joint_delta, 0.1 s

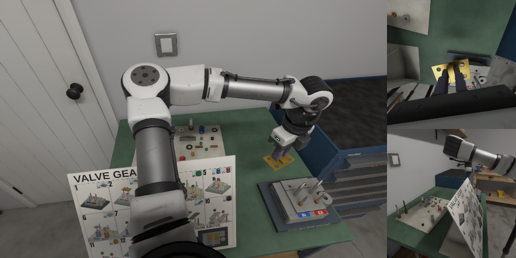R joints -12 107 90 111 -105 -85 -119, 565 -322 197, 1 0 -100, 35 -94 0, 15. Torso joints 683. Base. Camera 251 -11 658, 71 -10 -70, -13 -99 0

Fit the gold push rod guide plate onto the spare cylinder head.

R577502501471496499557494 T499 B500500500
